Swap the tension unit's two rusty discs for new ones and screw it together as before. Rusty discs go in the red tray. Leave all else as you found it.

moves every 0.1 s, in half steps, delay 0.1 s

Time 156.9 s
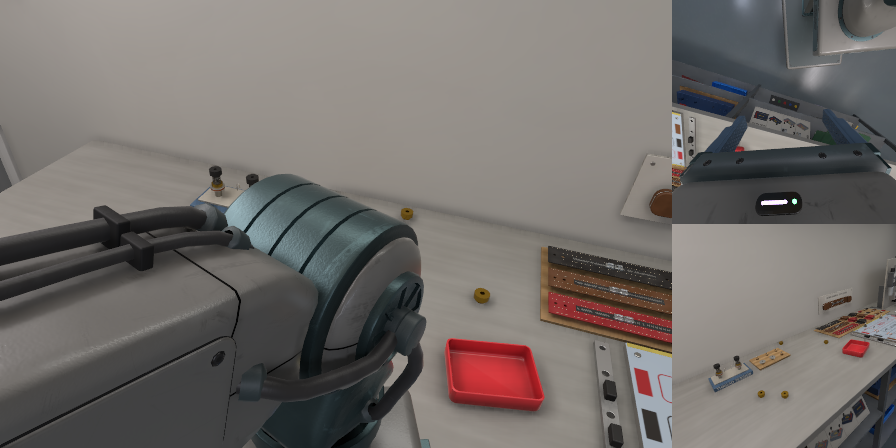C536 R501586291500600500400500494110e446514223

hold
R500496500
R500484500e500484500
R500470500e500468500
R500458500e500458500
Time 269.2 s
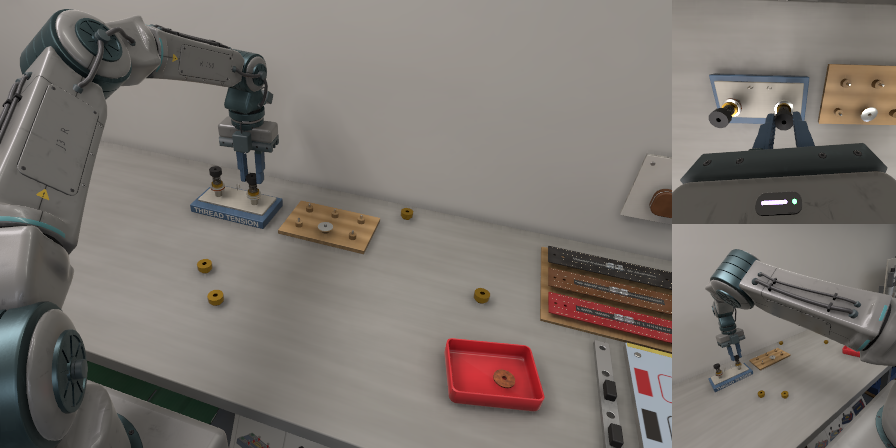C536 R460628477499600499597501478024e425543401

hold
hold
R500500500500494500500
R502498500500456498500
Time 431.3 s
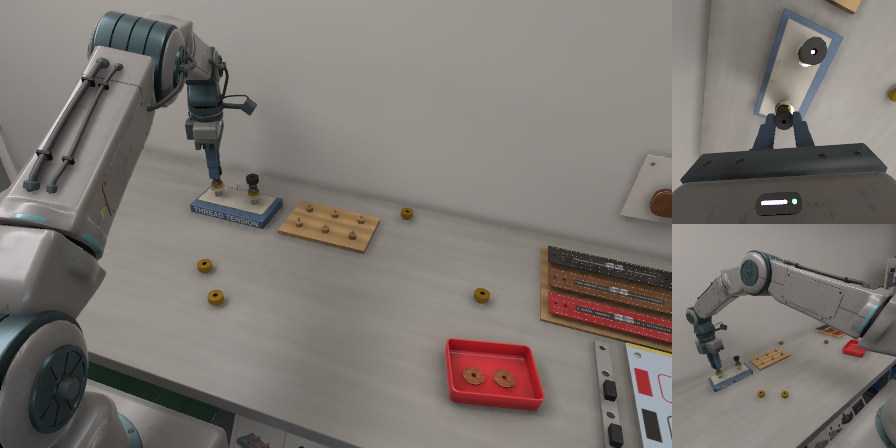C536 R439628485500600500510500400024e444542401

R500498498500508500500
R502498498500508500500
R502498498500508500500
R500500500500498500500
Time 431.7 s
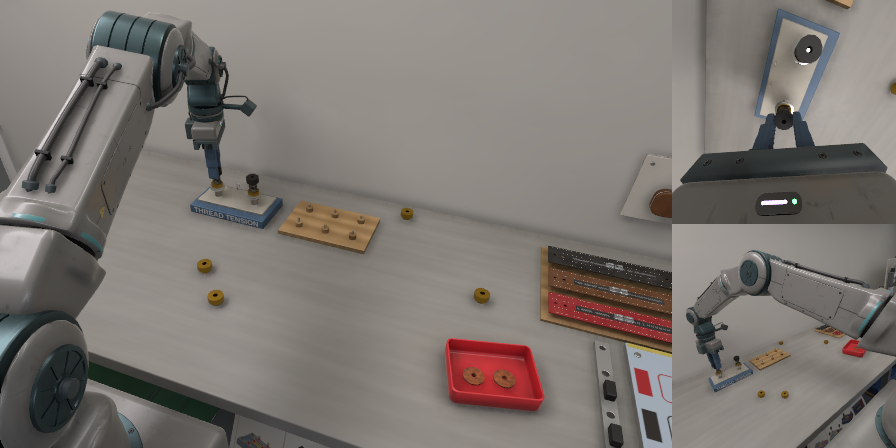C536 R439628485500600500503500400024e444542401

R500500500500494500500
hold
hold
hold
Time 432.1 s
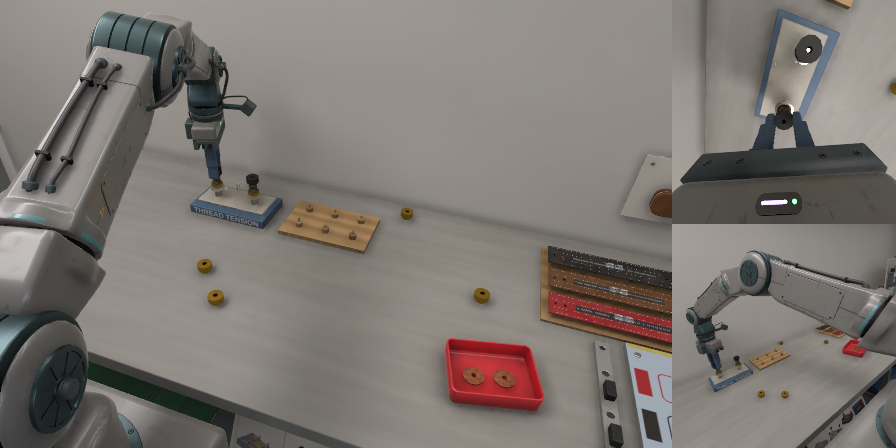C536 R439628485500600500504500400024e444542402

R500500498500500500518
hold
hold
hold
hold
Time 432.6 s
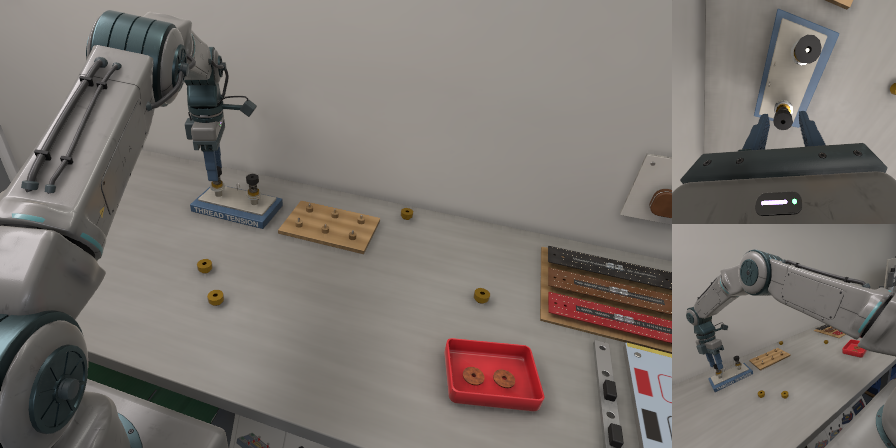C536 R439628485500600500504500400042e444542401

hold
R500488500
R500476500500500500509
R502454500
R505436494500500500519
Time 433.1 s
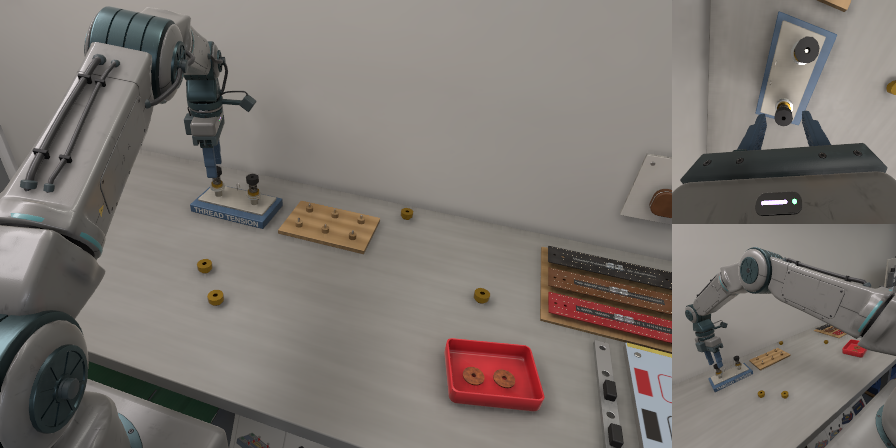C536 R439625485500600500504500400051e444541401

R516418484
R529412471500500500512
R538420464
R538438460498500500505
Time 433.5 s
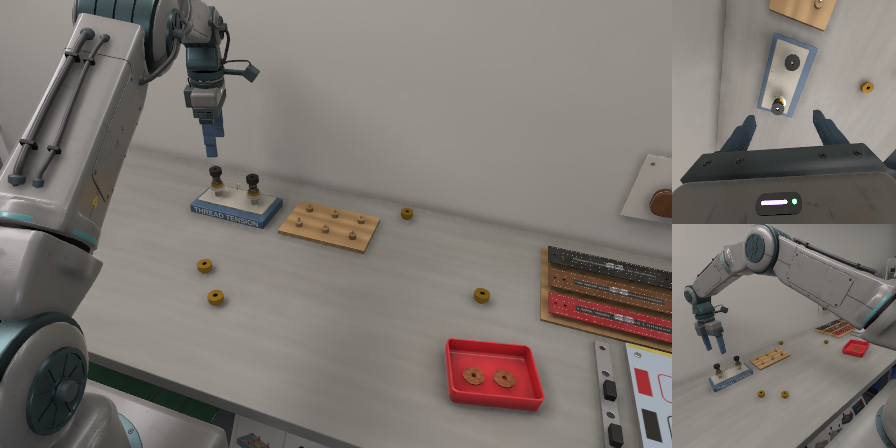C536 R444607481500600501504501400082e446531396

R531458469
R520472480
R511484487
R507490491500500500503
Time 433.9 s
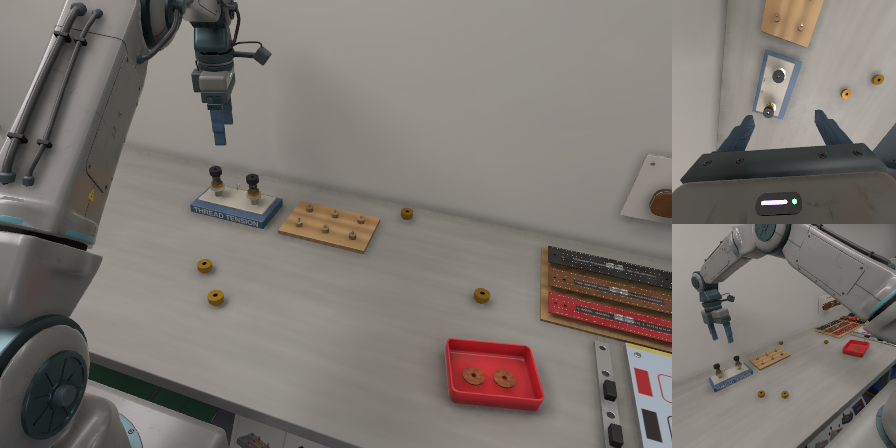C536 R450599475500600500504500400087e449521389

R505492494
R504496498
hold
hold
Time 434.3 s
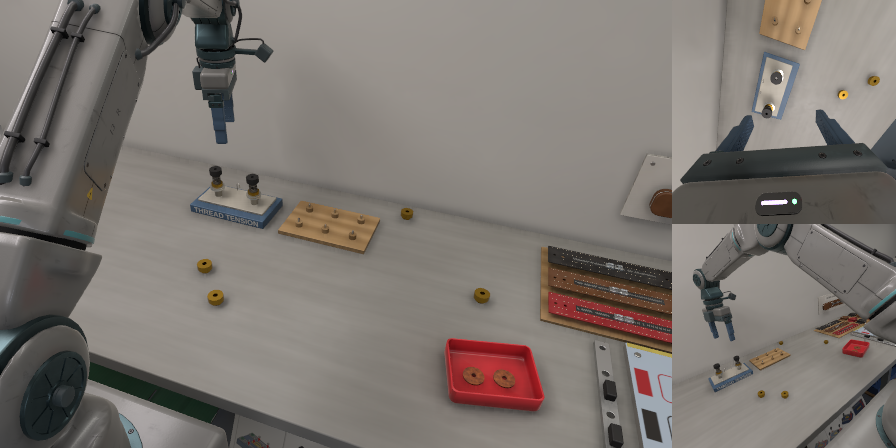C536 R450598474500600500504500400090e450520388

R500500498
hold
hold
hold
hold
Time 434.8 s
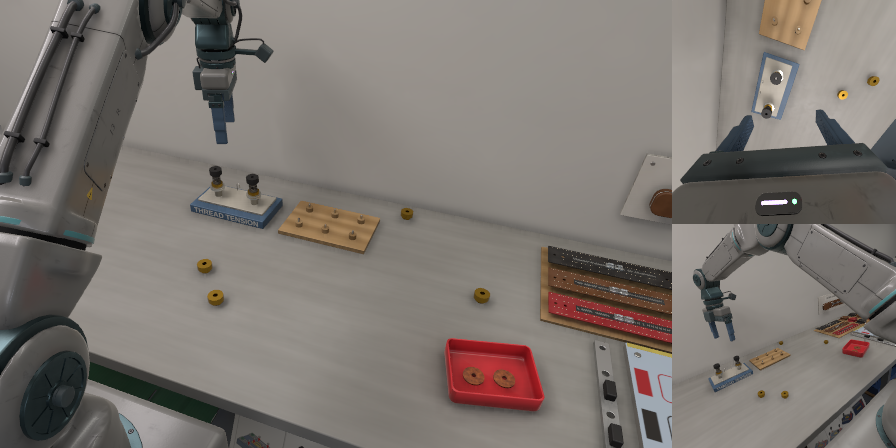C536 R450598474500600500504500400090e450519388

hold
hold
hold
hold
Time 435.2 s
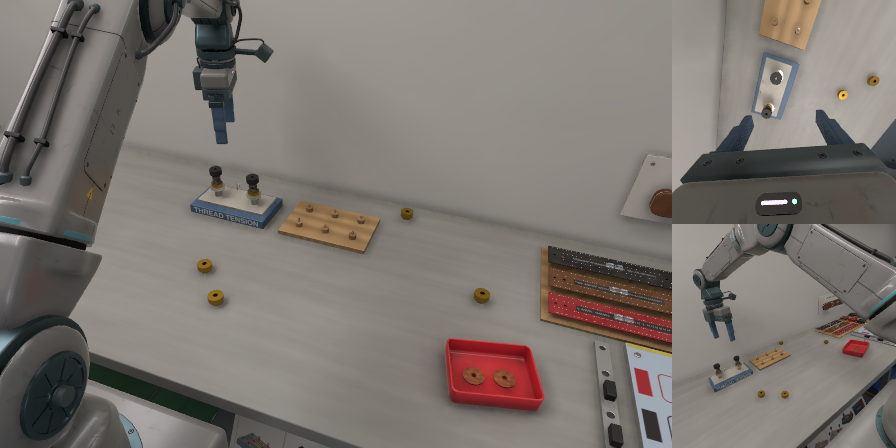C536 R450598474500600500504500400090e450519388

hold
hold
hold
hold
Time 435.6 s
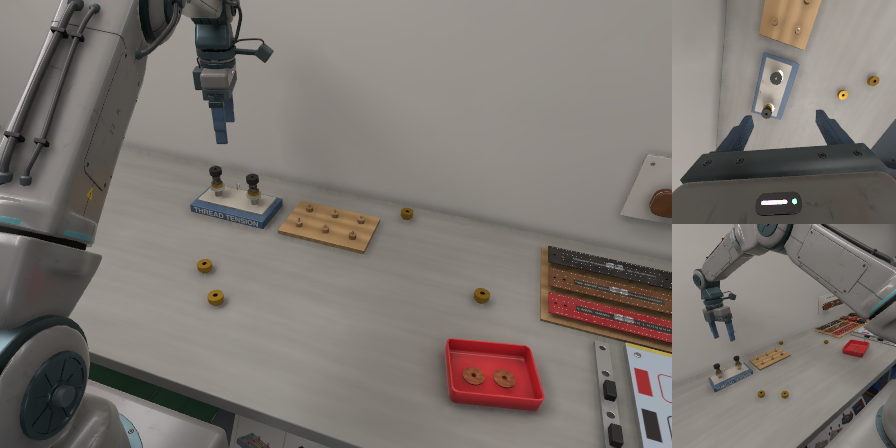C536 R450598474500600500504500400090e450519388

done
